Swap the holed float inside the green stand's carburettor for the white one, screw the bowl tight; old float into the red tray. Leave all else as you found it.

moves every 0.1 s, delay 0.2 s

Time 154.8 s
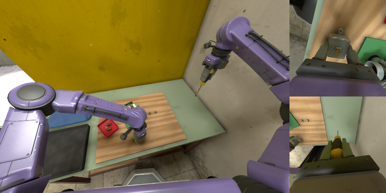C548 R582580356500600500593500537030e615555285 L491647305500600500447500585057e415555297

L500480500
L500478500
L499469501e494486492
L497456507e490481488
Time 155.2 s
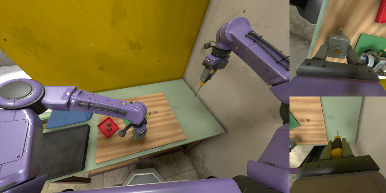C548 R582580356500600500593500537030e615555285 L491638306500600500447500585057e414550295

L495449514e490481487
L491453527e490486489
L488464538
L483480550
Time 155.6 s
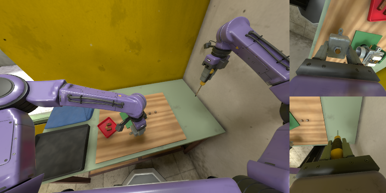C548 R582580356500600500593500537030e615555285 L490622309500600500447500585057e411543291

L481490558e498509503
L480498561e501514507
L480501560e504516509
L483508550e506516510
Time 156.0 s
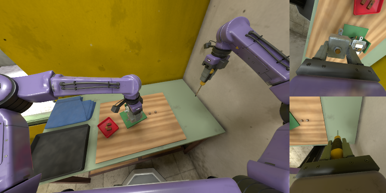C548 R582580356500600500593500537030e615555285 L485615323500600499447500585057e410544291

L488515536
L493514520
L497509509
hold
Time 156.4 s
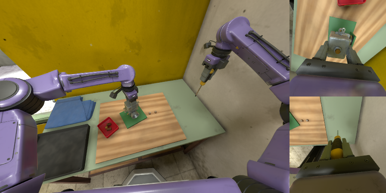C548 R582580355500600500593500537030e615555285 L479618342500600499447500585057e412551294

hold
hold
hold
L500502500
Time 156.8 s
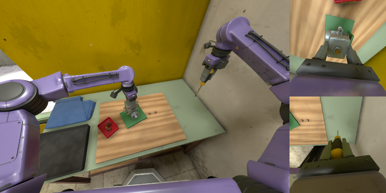C548 R582580356500600500593500537030e615555285 L478620344500600500447500585057e412551294

L501505500500499500500
L501511500
L500515500
L500515500
L500511500
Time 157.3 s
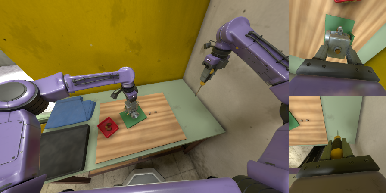C548 R582580356500600500593500537030e615555285 L479622344500600500446500584057e412552295

L500507500
L500506499
hold
L500503499
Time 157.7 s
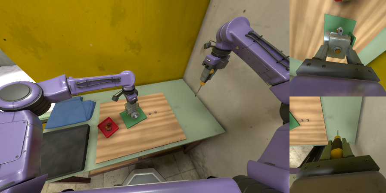C548 R582580355500600500593500537030e615555285 L479626344500600500446500584057e412554296

hold
hold
hold
L500500500500500500520
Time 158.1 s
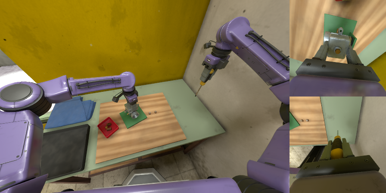C548 R582580355500600500593500537030e615555285 L479627344500600500446500584057e412554296

hold
hold
hold
L499499500
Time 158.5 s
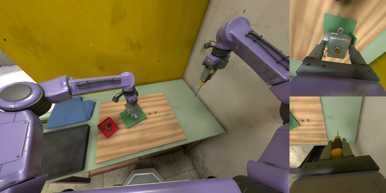C548 R582580356500600500593500537030e615555285 L479627344500600500446500584077e413554296

L499495500
L499488500
L500477500e499492497
L503469500500500500460e502489497
L516470503500500500460e513490501
L531479505500500500460e528492507
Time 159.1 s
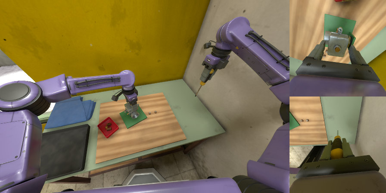C548 R582580355500600500593500537030e615555285 L479622344500600500446500584076e412552295

L548492509500500500477e544499513
L557503511e552506514
L558515511e556514514
L554525510
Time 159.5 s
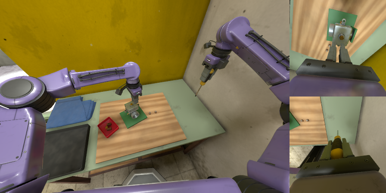C548 R582580356500600500593500537030e615555285 L487616346500600500446500584014e420550297

L547537509
L542546508
L539551508
L537553507e545540500
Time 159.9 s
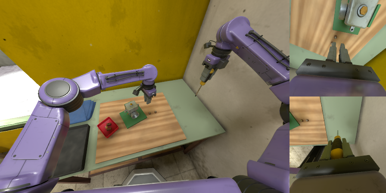C548 R582580356500600500593500537030e615555285 L508625350499600499446500584014e444558302

L529551506e536539497
L520546504e527535496
L510531502
L504517501
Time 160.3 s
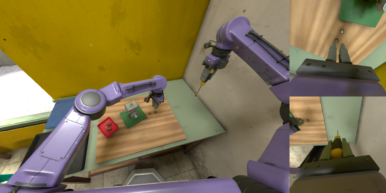C548 R582580355500600500593500537030e615555285 L520643352499600499446500584014e457572301

hold
hold
hold
L499502501
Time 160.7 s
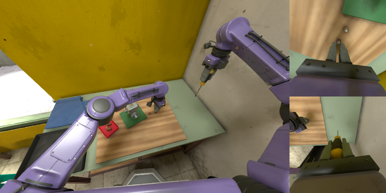C548 R582580356500600500593500537030e615555285 L522649353500600500446500584014e460575300

L499505501
L499510501
L499512500
L500511500
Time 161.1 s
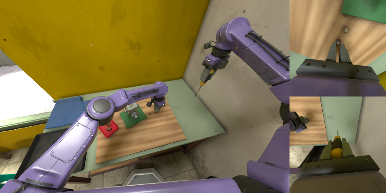C548 R582580356500600500593500537030e615555285 L522651353500600500446500584014e460575300

L500508500
hold
hold
hold
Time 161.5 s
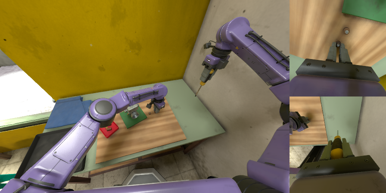C548 R582580356500600500593500537030e615555285 L522654353500600500446500584014e461577300

L500500500500500500486
hold
hold
hold
hold
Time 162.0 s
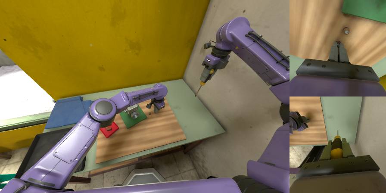C548 R582580356500600500593500537030e615555285 L522654353500600500446500584008e461577300

hold
L500492500
L498483499
L492469499
L485460498
L475455499e467469506
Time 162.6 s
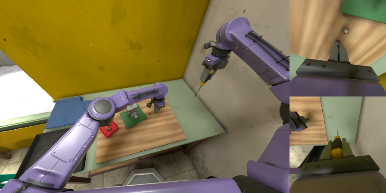C548 R582580355500600500593500537030e615555285 L522651353500600500446500584008e460576300

L467455498e459470504
L462456498e457471502
L460457497e457473499
L457461497499501500500
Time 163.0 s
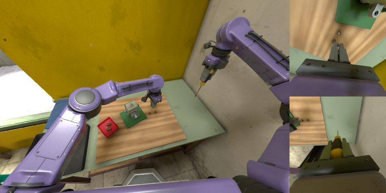C548 R582580356500600500593500537030e615555285 L511633353500600501446499584008e445563302

L455469497
L458483497
L465496497
L478503498
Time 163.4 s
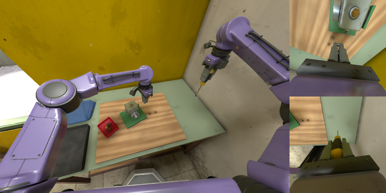C548 R582580356500600500593500537030e615555285 L497622352501600501447500585008e431555300

L489502500
L497501500
hold
hold
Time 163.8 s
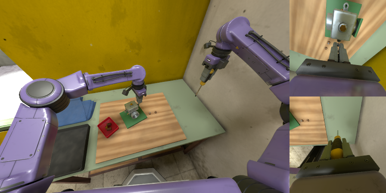C548 R582580355500600500593500537030e615555285 L491623351500600500447500585008e426554300

hold
L499500500
L499501500
L498503500
L497505499
L497506499500499500500
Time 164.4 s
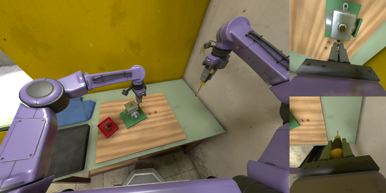C548 R582580356500600500593500537030e615555285 L491623351500600500447500585008e426554300

L498506499
L499506500
L499506500
L499506500
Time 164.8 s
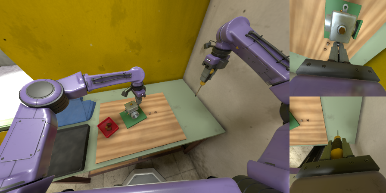C548 R582580356500600500593500537030e615555285 L490625351500600500446500584008e425555300

L500506500e499506501
L500505500
L500504500
L500503500
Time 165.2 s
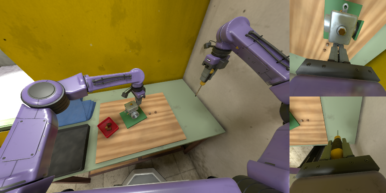C548 R582580356500600500593500537030e615555285 L490627351500600500446500584008e425556300

hold
hold
hold
hold
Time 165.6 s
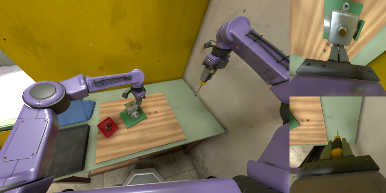C548 R582580356500600500593500537030e615555285 L490628351500600500446500584008e425557300

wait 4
L500500500500500500510
L499500500500500500506
hold
hold
L500495499
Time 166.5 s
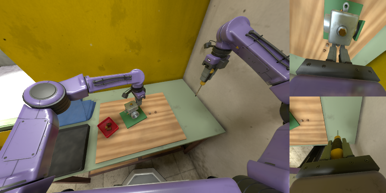C548 R582580355500600500593500537030e615555285 L490628351500600500446500584014e425557300

L501483499500501500500
L503476500500506500500
L507481500500519500500
L512493500500531500500e507508503
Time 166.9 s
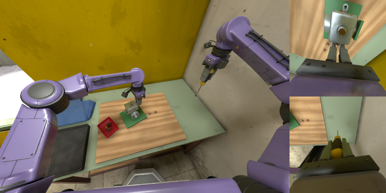C548 R582580355500600500593500537030e615555285 L490624351500600500448500585014e425554299

L515502500500539500500e509514505
L516505500500542500500e510518506
L517506500500543500500e511517505
L517507500500544500500e513517505
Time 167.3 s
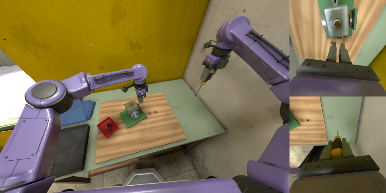C548 R582580355500600500593500537030e615555285 L495622351500600500487500599014e428558301

L517507499501544500500e513517505
L516508499501544500500e512516504
L513510500501543500500e509518503
L511512500500543500500e510519503
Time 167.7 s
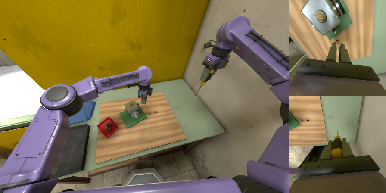C548 R582580356500600500593500537030e615555285 L501625351500600500540500592014e432564302

L509515500500543500500e507521502
L508516500500544500500e506520501
L507517500500544500500e506519501
L507516500500544500500e507519500
